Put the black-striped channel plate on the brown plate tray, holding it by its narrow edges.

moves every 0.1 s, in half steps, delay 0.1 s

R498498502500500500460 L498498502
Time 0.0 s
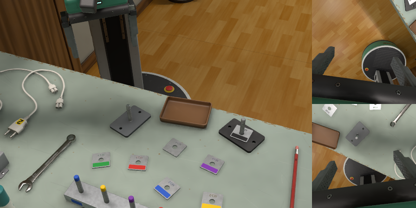C544 R466616412500600501403500475110e372572420 L566605444500600500403500476110e593522529

R506500501500498500460
R520504496498494500460
R543512492498488498469
R566516486498480498500
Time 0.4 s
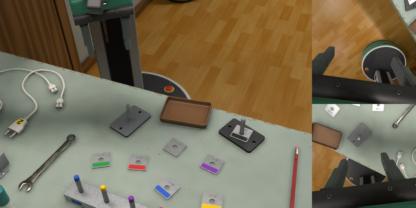C544 R471617411501600500404501471052e377572419 L566605444500600500403500476110e593522529

R582522481496476498500
R594524480494474497500
R598526481494472495500e597510499
R600526479496470496500e598508505
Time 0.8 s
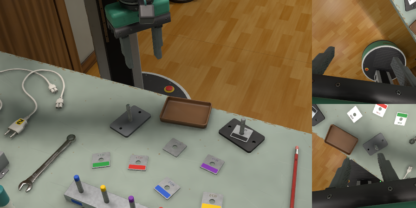C544 R488622407502600498411501455052e391574418 L566605444500600500403500476110e593522529

R600526479494470495500
R600526479494470495500
R600526479494470495500
R596534479494472495500
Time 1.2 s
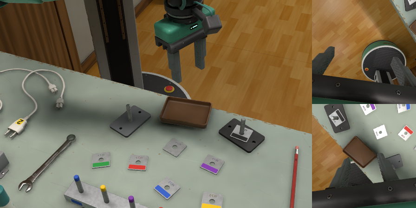C544 R510628402505600496423502436052e412577420 L566605444500600500403500476110e593522529

R592542480494472495500
R586552480494472497500e599522541
R568562486494474497500e585526538
R547562490496476496500
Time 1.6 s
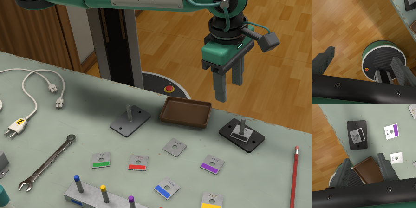C544 R530638398508600495438501422052e433581427 L566605444500600500403500476110e593522529

R525556494496482496500
R508540497496488498500
R500522500498492498500
R498506502
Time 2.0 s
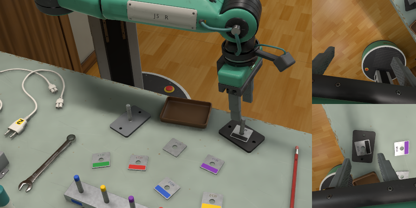C544 R535649397510599494448500415052e441587432 L566605444500600500403500476110e593522529

hold
hold
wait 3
R494496503
hold
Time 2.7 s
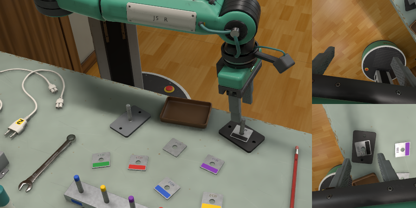C544 R535650397511599494449500414052e441588432 L566605444500600500403500476110e593522529

hold
hold
R502510502
R504526502498502500500
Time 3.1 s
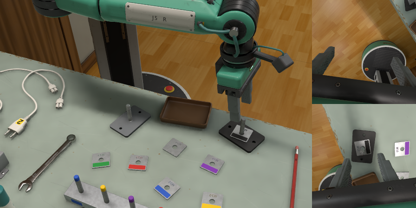C544 R535650397511599494449500414052e440588431 L566605444500600500403500476110e593522529

R506546501
R506558499
R504556500
R502544502
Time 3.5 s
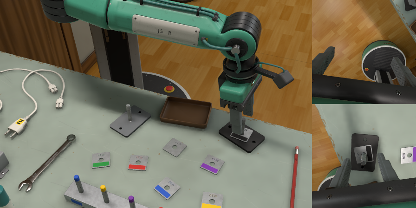C544 R537660397510599494448500415052e443593434 L566605444500600500403500476110e593522529

R498530502
R498520502
R498512502
R498508502
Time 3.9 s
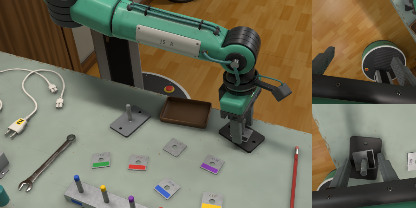C544 R537667397511599493448500415052e445598437 L566605444500600500403500476110e593522529

hold
hold
hold
R498496504500502500472e508492503
hold
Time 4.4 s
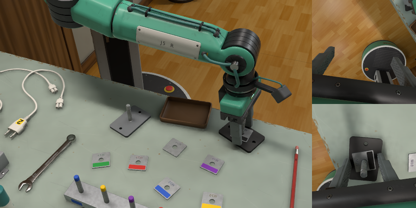C544 R537668397511599493448500415052e446598437 L566605444500600500403500476110e593522529

hold
hold
R496494502
R496486502
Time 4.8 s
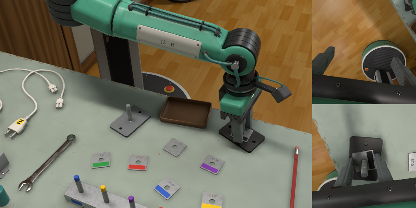C544 R537668397510599493447500415039e446597436 L566605444500600500403500476110e593522529

R498476502
R498462502
R498452502
R496448502
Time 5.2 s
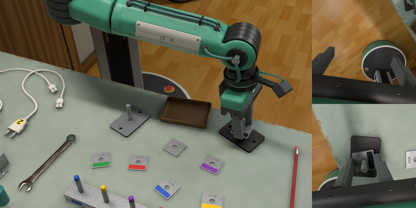C544 R537663397510599493447500415039e445595435 L566605444500600500403500476110e593522529

R496448502
R498456502
R498468502
R498482504
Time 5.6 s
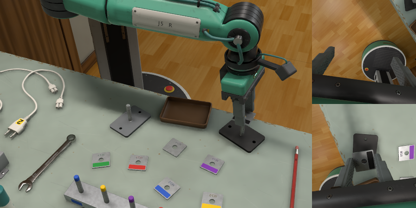C544 R537653397511599493447500415039e443590434 L566605444500600500403500476110e593522529

hold
R498496502
hold
R496498504
R485498511500508500500
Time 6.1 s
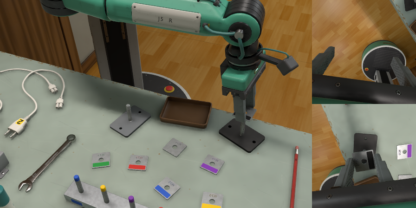C544 R537651397510599493447500415039e443589433 L566605444500600500403500476110e593522529

R474498516500520500500
R464498521500528500500e460496480
R457498526500532500500
R455496526500534500500
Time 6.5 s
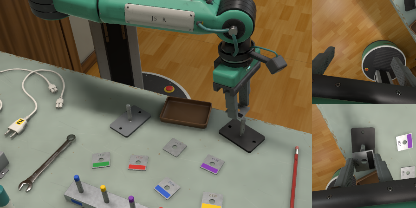C544 R533651400509599492437500422039e437589430 L566605444500600500403500476110e593521529

R457498526500536500500
R457498526500536500500
R457498528502534500500
R457498528502534500500
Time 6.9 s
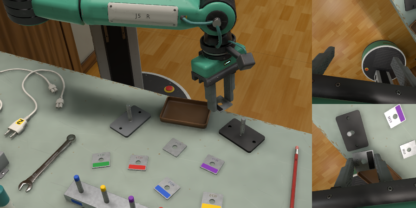C544 R523651406507599489417500444039e425589424 L566605444500600500403500476110e593521529

R457498528500534500500e467498489
R457502528500534500500e471496489
R457504526500536500500
R462512525500536500500
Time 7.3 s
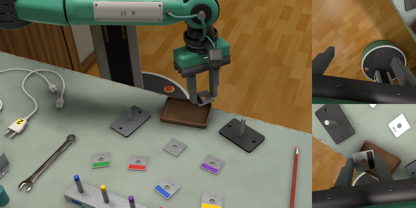C544 R515651411504599488406500465039e419588422 L566605444500600500403500476110e593522529

R464520523500534500500
R470530517500534500500
R477536514502532500500
R487534509500522500500
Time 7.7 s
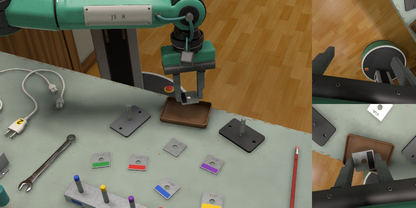C544 R508656415501599487400500491039e413592421 L566605444500600500403500476110e593522529

R493528505500512500500
R496514504
R498502502
hold
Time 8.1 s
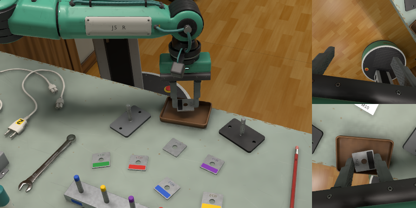C544 R506662416499599488400499502039e413596422 L566605444500600500403500476110e593522529

hold
hold
R498510500498500498500
R498522500
R498524502500502500500
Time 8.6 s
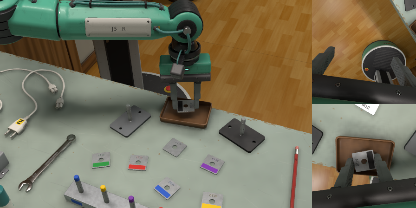C544 R506664416500599487400500502039e413596422 L566605444500600500403500476110e593522529

R498520502500502500500
R498514502
R498508502e502502502
R498504500e504500502
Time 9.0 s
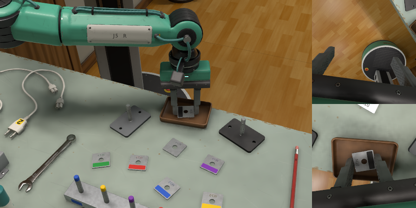C544 R506668416500599487400500503039e413599423 L566605444500600500403500476110e593522529

Re504498500
hold
hold
R498498502500500498504
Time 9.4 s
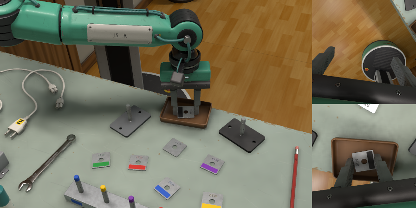C544 R506668416500599488400500503039e413598423 L566605444500600500403500476110e593522529

R498496502500500498513
hold
R498494502
R498486502
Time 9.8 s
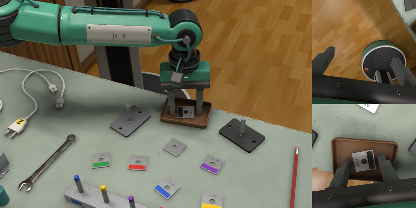C544 R506668416500599488400501503052e413598422 L566605444500600500403500476110e593522529

R498474500
R498456500
R498440502
R498426504
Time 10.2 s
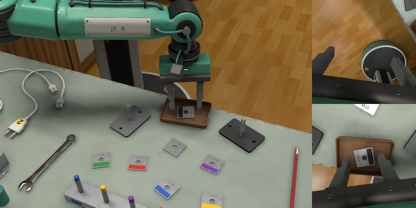C544 R506661416500599488400501503052e412596422 L566605444500600500403500476110e593522529

R496420502
R496426502e501456494
R498440502e506460497
R500456502e506476499
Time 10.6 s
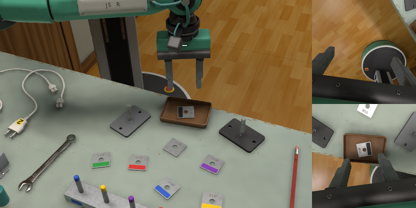C544 R506646416500599488400501503052e411587420 L566605444500600500403500476110e593522529

R498470502e504490500 Le501498494
R496484502
hold
hold
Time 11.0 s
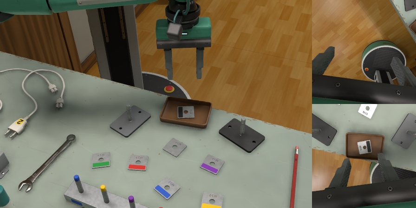C544 R506640416500599488400501503052e411584420 L566605444500600500403500476110e593521529

hold
hold
hold
hold
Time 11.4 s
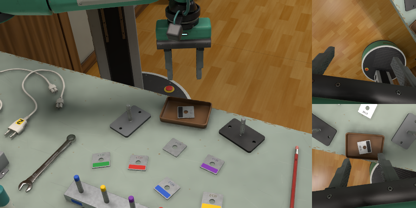C544 R506640416500599488400501503052e411584420 L566605444500600500403500476110e593522529

hold
hold
hold
hold
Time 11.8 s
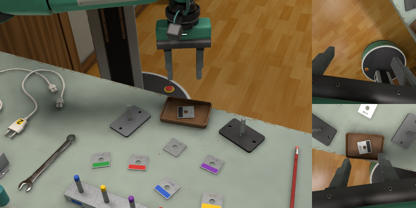C544 R506640416500599488400501503052e411584420 L566605444500600500403500476110e593522529

done
